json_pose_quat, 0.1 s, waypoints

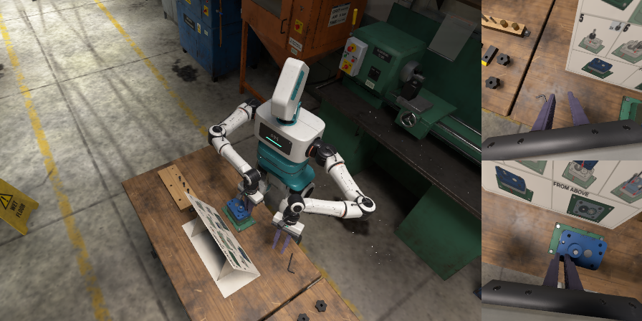R 422 97 973, 0 0 -100, -9 -100 0, 12. L 488 341 999, 33 8 -94, 22 -98 0, 32. Base. Camera 1111 630 2310, -50 -44 -75, -69 72 4
{"right": {"position": [0.422, 0.097, 0.973], "rotation": [0.000, 0.999, -0.043, 0.000], "gripper": 0.012}, "left": {"position": [0.488, 0.341, 0.999], "rotation": [0.021, -0.979, -0.109, -0.171], "gripper": 0.032}, "base": [0.000, 0.000, 0.000]}

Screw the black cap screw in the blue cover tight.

{"right": {"position": [0.421, 0.097, 0.974], "rotation": [0.000, 0.960, -0.279, -0.001], "gripper": 0.008}, "left": {"rotation": [0.017, -0.979, -0.103, -0.173]}}
